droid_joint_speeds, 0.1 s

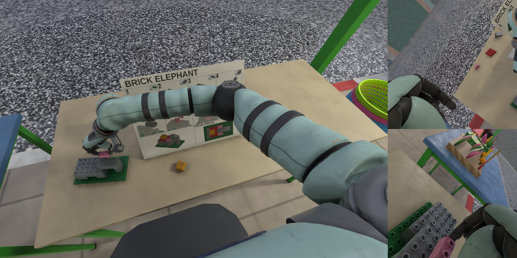R joints 79 10 -77 74 90 -54 11, 426 179 99, -1 -1 -100, 15 99 -1, 15, tips 13 20 104, 12 58 105, 5 37 53. L joints 147 131 -109 127 133 -98 40, 332 398 409, 0 0 -100, -96 29 0, 28, tips 13 -11 104, 13 -67 105, 5 -37 62. Torso joints 269. Base. Camera 116 -19 604, 53 -19 -83, -29 -96 3

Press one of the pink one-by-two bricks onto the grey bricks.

[0.04, -0.31, 0.04, -0.48, 0.06, 0.01, -0.10, 0.99, 0.000, 0.000, 0.000, 0.000, 0.000, 0.000, 0.000, 0.000, 0.000, 0.00, -0.01, 0.00, 0.01, 0.00, 0.00, 0.02, 0.65, 0.000, 0.000, 0.000, 0.000, 0.000, 0.000, 0.000, 0.000, 0.000, 0.000, 0.000, 0.000, 0.00]
